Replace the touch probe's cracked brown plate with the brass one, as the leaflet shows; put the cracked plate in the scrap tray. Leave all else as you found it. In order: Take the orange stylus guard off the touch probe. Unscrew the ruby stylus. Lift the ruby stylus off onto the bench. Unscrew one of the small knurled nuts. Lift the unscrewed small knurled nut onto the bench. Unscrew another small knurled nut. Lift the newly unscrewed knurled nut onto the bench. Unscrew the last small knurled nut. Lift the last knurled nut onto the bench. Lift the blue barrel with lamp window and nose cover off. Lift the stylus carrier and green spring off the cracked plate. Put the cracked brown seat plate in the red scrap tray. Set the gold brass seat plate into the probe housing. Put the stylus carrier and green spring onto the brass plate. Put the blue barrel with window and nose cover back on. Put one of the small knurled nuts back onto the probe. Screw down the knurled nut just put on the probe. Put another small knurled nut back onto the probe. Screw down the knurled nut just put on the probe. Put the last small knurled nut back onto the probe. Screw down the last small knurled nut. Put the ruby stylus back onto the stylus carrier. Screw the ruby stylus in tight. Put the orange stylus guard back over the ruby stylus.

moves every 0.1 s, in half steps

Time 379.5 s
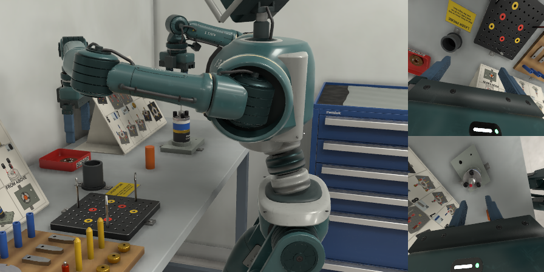C516 R478591691499600500586501450043e548556714 L421595586500600500490500400110e448543516

R467548423501428499500
R465554419500428500500
R464554418497430500500
R464556418499430499500e424510497 Le500500500
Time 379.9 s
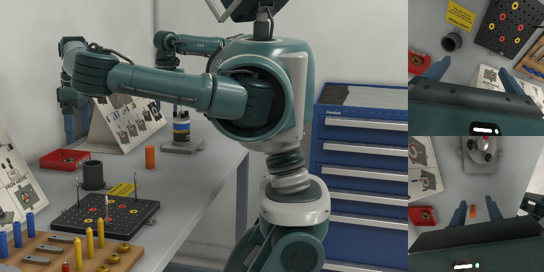C516 R471602673500600500600500500043e534558715 L421595586500600500490500400110e448543516

R465554419500428500500
R465552419500428503500
R467554421499430501500
R468550425500430500500
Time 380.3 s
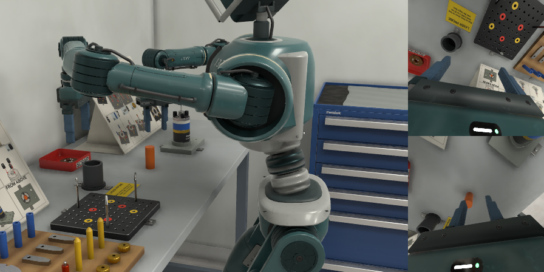C516 R464613657499600500586501550043e516561713 L421595586500600500490500400110e448543516

R474540439500430500500
R481528457500434500500
R490514479499458501500
R497506491
